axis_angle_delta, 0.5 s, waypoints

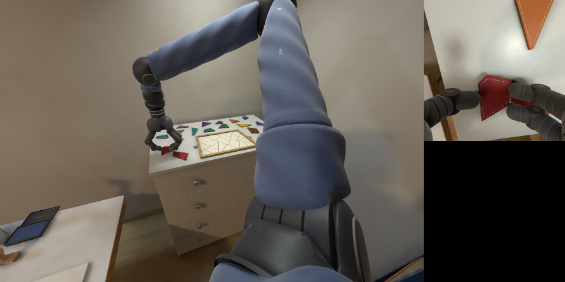R 642 -374 33, -1 -1 -100, -69 -72 2, 36, tips 0 -30 159, 15 28 160, -15 27 160. Base. Head -51 32. Camera 112 -75 433, 53 -66 -53, -78 -63 0

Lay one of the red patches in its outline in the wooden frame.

position: -8.0 -19.3 0.9; rotation: -0.03 0.01 1.00 9.1; gripper: 2.1; thumb: 0.0 0.5 -0.2; index: 0.0 -0.5 -0.1; middle: 0.0 -0.4 -0.1
base: 0.0 0.0 0.0
